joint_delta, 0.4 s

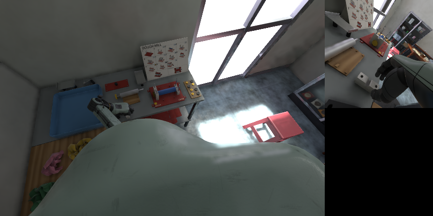R joints -26 22 68 -34 -106 113, 568 105 872, 0 -1 -100, -3 -100 1, 40, tips 20 26 149, 31 85 150, 8 85 150, -13 48 79. Torso joints 791. Base. Camera 89 -21 1751, 43 -16 -89, -34 -94 0

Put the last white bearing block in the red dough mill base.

R500502483502512509497t500503500i500500500m500499500r500500500 B500500500
